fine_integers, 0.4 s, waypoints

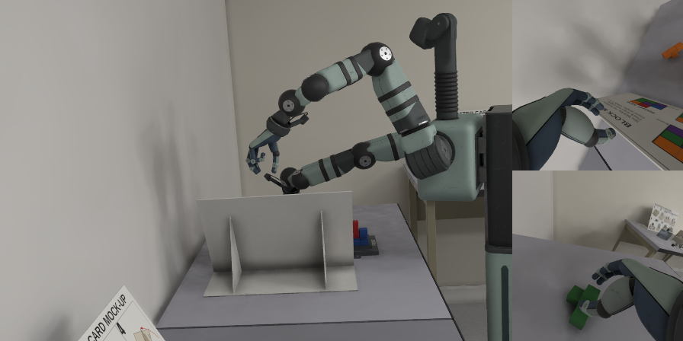R 685 -198 59, 48 -10 -87, -19 -98 1, 41, tips 13 13 105, 19 66 105, 5 66 105, -8 34 55. L 467 403 335, -1 0 -100, -100 -1 1, 35, tips 13 -16 104, 20 -63 105, 5 -63 105, -8 -34 55. Base. Camera -262 1930 655, 44 -88 -19, -90 -43 -8
68472,-19837,5879,29731,-2824,7847,4108,1265,1253,10454,1945,6630,10538,492,6614,10502,-836,3367,5545,46735,40271,33485,22239,-22088,-3,3528,1292,-1551,10415,1957,-6347,10482,534,-6331,10532,-837,-3360,5549,0,0,0

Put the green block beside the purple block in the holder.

68399,-19797,4374,29723,-2822,7825,4137,1277,1231,10455,1942,6647,10540,489,6619,10498,-837,3366,5554,46787,40213,33490,22236,-22089,-5,3533,1285,-1485,10418,1958,-6328,10479,528,-6275,10525,-839,-3351,5500,5,-4,-2
